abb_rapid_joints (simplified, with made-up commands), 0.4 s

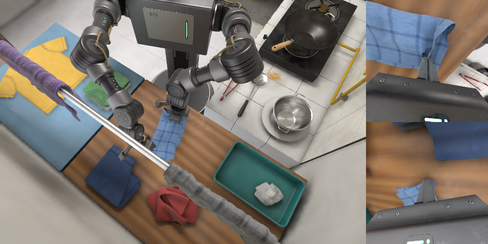R joints 107 -6 -131 65 -44 28 5, 643 11 796, 12 17 -98, -22 -96 -20, 0. L joints 119 10 -128 117 -49 12 -85, 451 111 801, 0 -1 -100, -99 12 0, 2. Torso joints 578. Base. Camera 841 224 1751, -37 -9 -93, -22 98 -1
T_ROB_R: MoveAbsJ [107.1,-6.3,-130.5,65.0,-43.7,28.0,5.0], v10, fine, tool0;
T_ROB_R: g_MoveTo 0.0;
T_ROB_L: MoveAbsJ [118.5,9.8,-127.9,116.6,-49.1,12.0,-85.4], v10, fine, tool0;
T_ROB_L: g_MoveTo 1.7;
Set_torso [577.7];
Set_base [0.0,0.0,0.0];

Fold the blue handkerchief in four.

T_ROB_R: MoveAbsJ [107.0,-6.4,-130.6,64.9,-43.7,27.9,5.0], v10, fine, tool0;
T_ROB_L: MoveAbsJ [119.7,10.2,-127.4,122.3,-49.4,4.5,-81.3], v60, fine, tool0;
T_ROB_L: g_MoveTo 0.2;
Set_base [0.1,0.0,0.0];
